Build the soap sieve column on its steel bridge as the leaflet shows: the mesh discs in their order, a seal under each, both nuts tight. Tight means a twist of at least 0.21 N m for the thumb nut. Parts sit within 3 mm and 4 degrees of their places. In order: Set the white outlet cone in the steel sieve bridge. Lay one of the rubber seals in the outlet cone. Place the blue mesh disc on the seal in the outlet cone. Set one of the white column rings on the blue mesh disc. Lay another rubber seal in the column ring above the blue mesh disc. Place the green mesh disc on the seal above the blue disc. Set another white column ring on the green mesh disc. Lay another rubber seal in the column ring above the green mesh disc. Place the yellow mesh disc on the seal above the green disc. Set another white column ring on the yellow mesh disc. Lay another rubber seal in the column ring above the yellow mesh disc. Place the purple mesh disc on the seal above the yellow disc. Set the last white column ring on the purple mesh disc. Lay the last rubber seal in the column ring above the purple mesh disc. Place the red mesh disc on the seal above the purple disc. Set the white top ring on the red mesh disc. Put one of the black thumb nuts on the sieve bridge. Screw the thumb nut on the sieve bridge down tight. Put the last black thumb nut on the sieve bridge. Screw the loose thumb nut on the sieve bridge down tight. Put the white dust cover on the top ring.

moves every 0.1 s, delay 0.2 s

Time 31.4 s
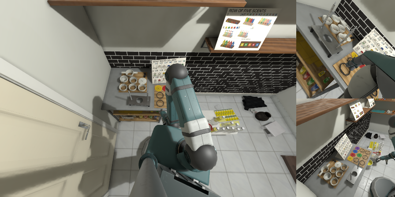C563 R528719308499600500477500597096t515488623i521606624m504606625e529589322 E522563

hold
R504502506499502500500
R509504515497505499500
R516502524494508499500
R524496531493511499500
R530485529492512499500
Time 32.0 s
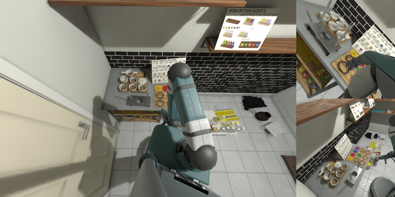C563 R531720313500600496482503598096t515488623i521606624m504606625e532587322 E522563

R534472523493512499500
R535462515494512499500
R533457507496511500500
R532455503497510500500
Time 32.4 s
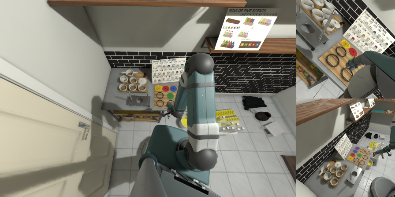C563 R543712323499599486500514599096t515488623i521606624m504606625e545571317 E522563

R531455502497509500500
R531455502497509500500
R531455503497509500500
R532454502498509500500
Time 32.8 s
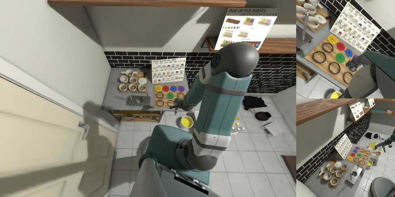C563 R556692325497598481515519597096t515488623i521606624m504606625e555550300 E522563

R532455501499510500500
R532456498500510500500
R533456496500510500500
R533456494499509500500
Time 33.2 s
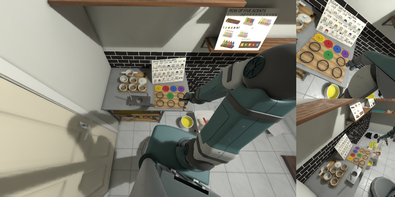C563 R568673326493598480529521593096t515488623i521606624m504606625e557535278 E522563

R533456492500509499500
R533455492500509499500
R532455493499509500500
R532455495499509500500
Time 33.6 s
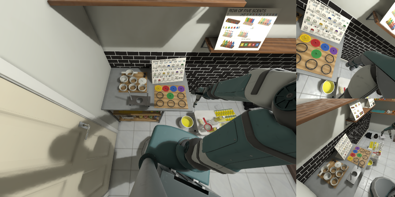C563 R581654323491598482542520588096t515488623i521606624m504606625e554529257 E522563

R533456496499509500500
R534456495499509500500
R535457493499509500500
R534462492499508500500
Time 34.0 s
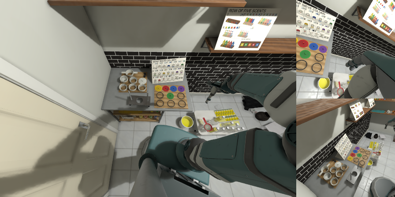C563 R594634321488598482554522581096t515488623i521606624m504606625e549527244 E522563

R533467492499508500500
R528474492500507499500
R521482493500505499500
R513489495
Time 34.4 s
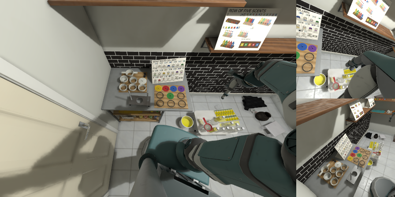C563 R607618318485597483564522574096t515488623i521606624m504606625e546527241 E522563

hold
hold
hold
hold
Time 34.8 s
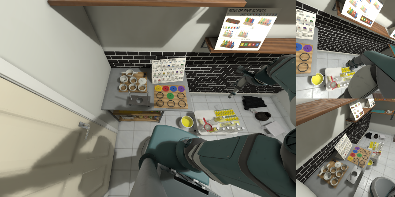C563 R611614317485598484566522572096t515488623i521606624m504606625e546527241 E522563

B500500502
B500500508
B500500516
B500500525
B500500532
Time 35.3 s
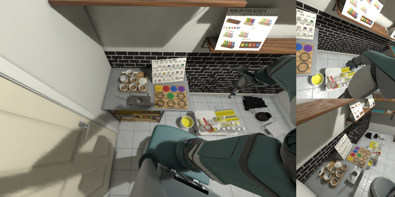C563 R611614317485598484566522572096t515488623i521606624m504606625e546527241 E522563

B500500539
B500500546
B500500554
B500500560
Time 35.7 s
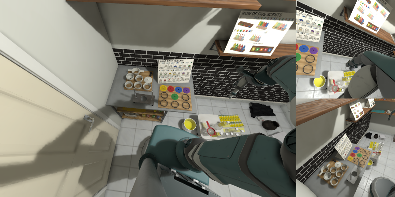C563 R611614317485598484566522572096t515488623i521606624m504606625e546527241 E522563

R499500500 B500500564
B500500569
B500500573
R500500501 B500500577
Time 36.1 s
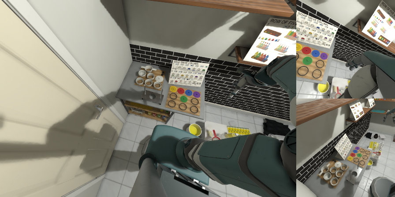C563 R611614317485598484566522572096t515488623i521606624m504606625e546527241 E522563

B500500580
B500500582
B500500582
B500500583
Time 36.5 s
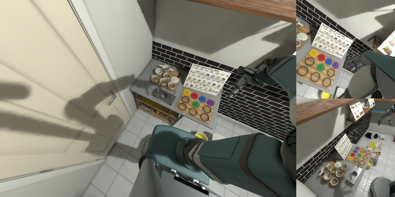C563 R611614317485598484566522572096t515488623i521606624m504606625e546527241 E522563

B500500583
B500500582
B500500580
B500500578
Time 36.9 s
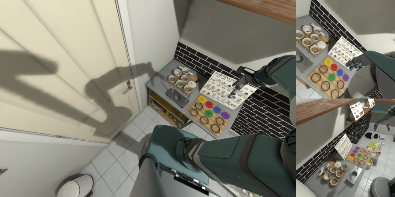C563 R611614317485598484566522572096t515488623i521606624m504606625e546527241 E522563

B500500574
B500500570
B500500565
B500500560
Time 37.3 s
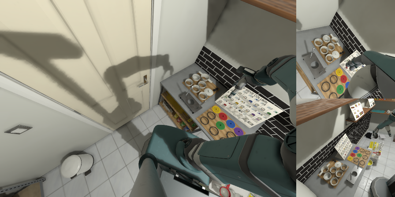C563 R611614317485598484566522572096t515488623i521606624m504606625e546527241 E522563

B500500554
B500500547
R500500499 B500500539
B500500532
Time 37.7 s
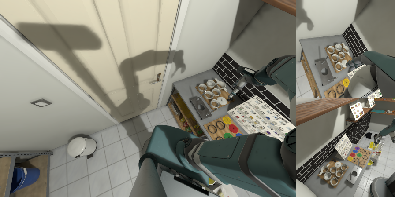C563 R611614317485598484566522572096t515488623i521606624m504606625e546527241 E522563

B500500525
B500500517
R501500500 B500500509
B504500499
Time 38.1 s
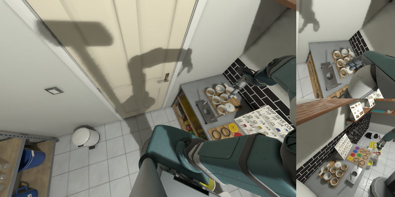C563 R611614317485598484566522572096t515488623i521606624m504606625e546527241 E522563

B514500484
B528499467
R503502504500501500500 B542498453
B552497443
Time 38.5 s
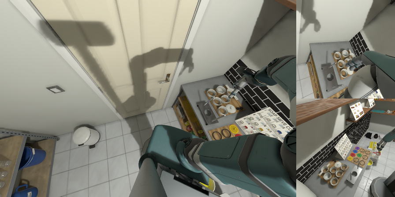C563 R612614317485598484566521572096t515488623i521606624m504606625e547527242 E522563

B557497438
B558497437
B554497441
B547498448
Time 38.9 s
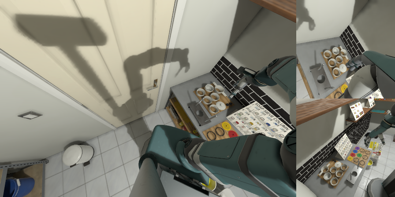C563 R612615316485598484567521571096t515488623i521606624m504606625e546527240 E522563

B535498462
B521499477
R498498496
hold
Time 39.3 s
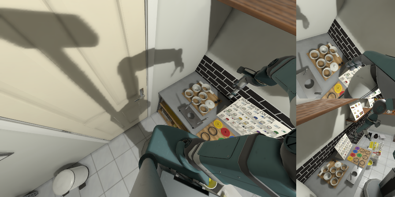C563 R612615316485598484567522571096t515488623i521606624m504606625e545527239 E522563

hold
R500500501
hold
hold
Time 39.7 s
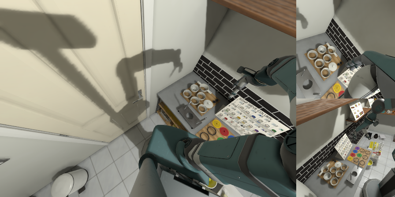C563 R612614317485598485567521571096t515488623i521606624m504606625e546527242 E522563

hold
hold
hold
hold
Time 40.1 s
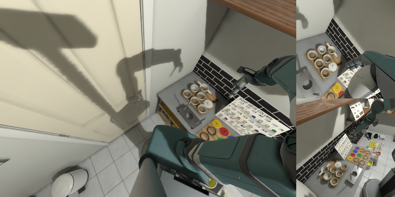C563 R612614317485598484567521571096t515488623i521606624m504606625e546527241 E522563

hold
R500503499
R500507500e500507500
R500511501e500513499
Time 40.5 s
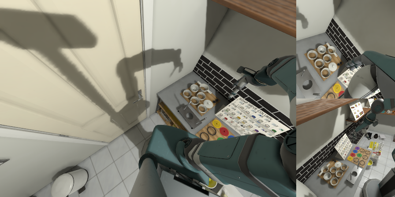C563 R612614317485598484567522571096t515488623i521606624m504606625e546527241 E522563

R500514500e499517499
R500517500e499518499
R500521500e500520500
R500525500e501521501
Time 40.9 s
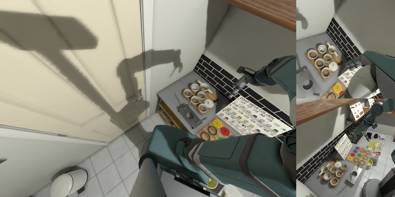C563 R612614317485598484567521571096t515488623i521606624m504606625e546527241 E522563

R500527500e501521501
R500523500e500521500
R500521500e500521500
R500520500e500521500
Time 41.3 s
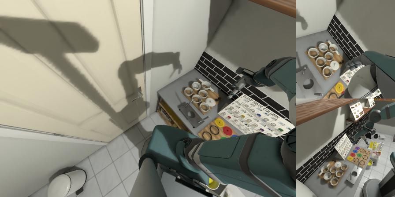C563 R612616317485598484567522571096t515488623i521606624m504606625e546527241 E522563

R500521500e500521500
R500521500e500521500
R500520500e500521500
R500521500e500521500
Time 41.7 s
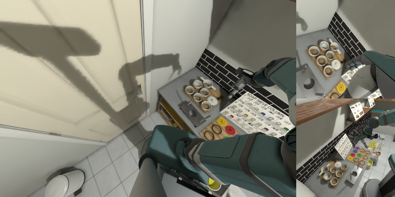C563 R612616317485598484567522571096t515488623i521606624m504606625e546527241 E522563

R500520500e500521500
R500520500e500521500
R500521500e500521500
R500520500e500521500
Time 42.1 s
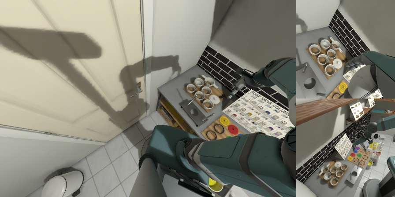C563 R612616317485598484567522571096t515488623i521606624m504606625e546527241 E522563

R500521500e500521500
R500521500e500521500
R500522500e500521500
R500520500e500521500
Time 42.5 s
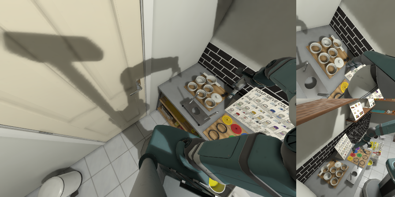C563 R612616317485598484567521571096t515488623i521606624m504606625e546527241 E522563

R500520500e500521500
R500521500e500521500
R500520500e500521500
R500521500e500521500
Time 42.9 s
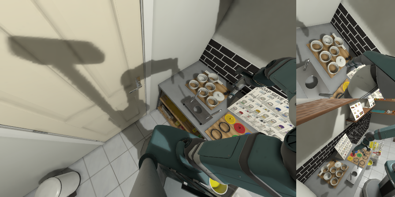C563 R612616317485598484567522571096t515488623i521606624m504606625e546527241 E522563

R500521500e500521500
R500522500e500521500
R500521500e500521500
R500520500e500521500
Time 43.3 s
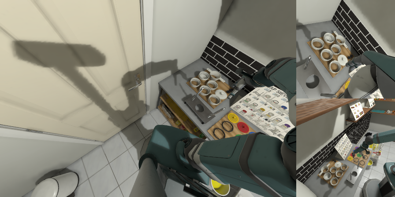C563 R611616317485598484567522571096t515488623i521606624m504606625e546527241 E522563

R500519500e500521500
R500520500e500521500
R500520500e500521500
R500518500e499521499
